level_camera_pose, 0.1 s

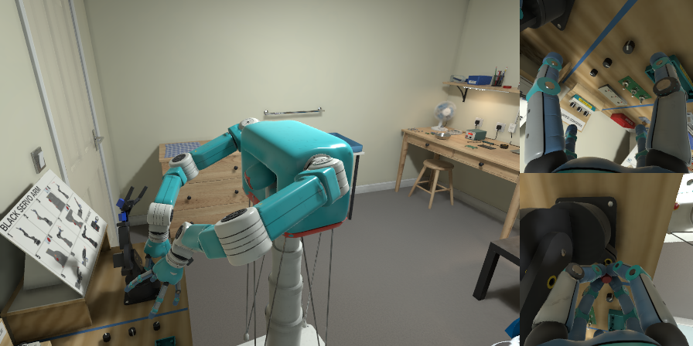R -350 694 835, -17 98 -5, 87 13 -48, 8, tips 0 -9 122, 9 0 123, 0 12 122, -12 0 122. L -309 661 687, -55 82 -17, 79 57 23, 126, tips 0 73 123, 73 0 123, 0 -73 123, -73 0 123. Base. Camera 1595, 0 38 93, 100 0 0
R413674459483598495587513452008t500500500i500500500m500500500r500500500 L423665422445582483579557523126t500500500i500500500m500500500r500500500 B500500500

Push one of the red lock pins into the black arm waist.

R413675459483598495587512452000t499508496i487505492m495480487r521504487
